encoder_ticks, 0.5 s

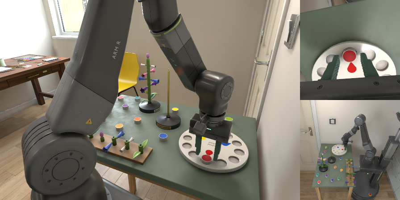R joints 24 36 108 0 36 -24, 388 -217 848, 0 0 -100, 0 100 0, 44. Torso joints 435. Base. Camera -90 -311 1258, 77 48 -43, 51 -86 -3
2321,2459,3272,2053,2459,1770,44,435,0,0,2048

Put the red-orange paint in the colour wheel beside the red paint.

2162,2397,3277,2052,2516,1930,50,435,0,0,2048
